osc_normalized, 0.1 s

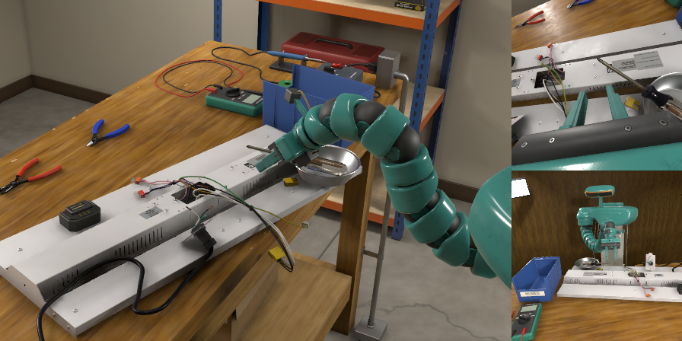R 585 401 100, 59 39 -71, 55 -83 0, 34. Camera -632 850 808, 82 -29 -49, -31 -95 3

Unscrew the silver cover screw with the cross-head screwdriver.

[0.002, -0.006, 0.045, 0.000, 0.000, -0.001, 0.38]
